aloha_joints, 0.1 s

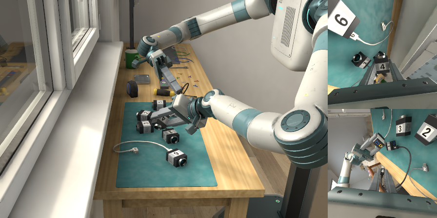R joints 58 39 -74 97 -52 66 35, 479 -24 141, -45 78 -43, -18 -55 -82, 14. L joints 48 54 -85 127 7 -35 5, 550 100 80, 60 -61 -51, 73 15 67, 44. Torso joints 749. Base. Camera 605 1150 611, -6 -91 -42, -100 5 3
[0.839, 0.951, -1.477, 2.223, 0.118, -0.614, 0.082, 0.34, 1.008, 0.681, -1.290, 1.692, -0.913, 1.157, 0.603, 0.11, 0.749, 0.000, 0.000, 0.000]

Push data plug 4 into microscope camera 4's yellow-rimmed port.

[0.507, 0.845, -1.252, 2.202, -0.327, -0.522, 0.493, 0.26, 1.013, 0.648, -1.304, 1.556, -0.698, 1.252, 0.829, 0.00, 0.750, 0.000, 0.000, 0.000]
